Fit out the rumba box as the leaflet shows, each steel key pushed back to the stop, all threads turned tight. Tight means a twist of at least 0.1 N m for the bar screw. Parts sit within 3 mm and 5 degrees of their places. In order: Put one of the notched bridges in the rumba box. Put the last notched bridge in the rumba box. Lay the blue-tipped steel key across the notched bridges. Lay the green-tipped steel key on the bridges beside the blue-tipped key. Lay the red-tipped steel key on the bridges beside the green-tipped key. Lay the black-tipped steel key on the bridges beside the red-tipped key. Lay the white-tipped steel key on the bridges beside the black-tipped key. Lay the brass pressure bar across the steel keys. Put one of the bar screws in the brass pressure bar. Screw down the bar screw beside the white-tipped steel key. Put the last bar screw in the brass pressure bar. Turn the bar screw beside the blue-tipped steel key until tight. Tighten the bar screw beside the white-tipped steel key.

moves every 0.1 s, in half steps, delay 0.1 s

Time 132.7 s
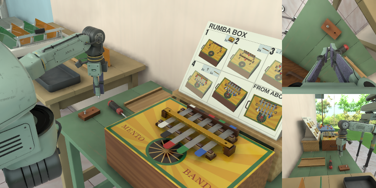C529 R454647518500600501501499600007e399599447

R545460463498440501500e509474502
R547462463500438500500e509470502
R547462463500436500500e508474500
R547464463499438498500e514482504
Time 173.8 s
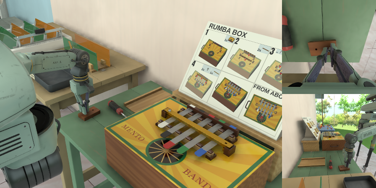C529 R436671519500600500425500434008e393590442

hold
R500496500
R500482500
R503462497
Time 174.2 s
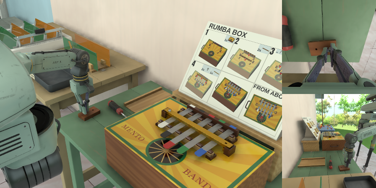C529 R436670519500600500425500434008e393590442

R515442487
R532430476e503454489
R557424460e509446489
R573428444e505460490
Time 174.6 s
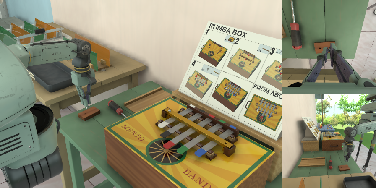C529 R440658515500600501425500433008e392584440

R585432437e505478494
R585438435e505498503
R590442433e512496507
R590446431e519502513
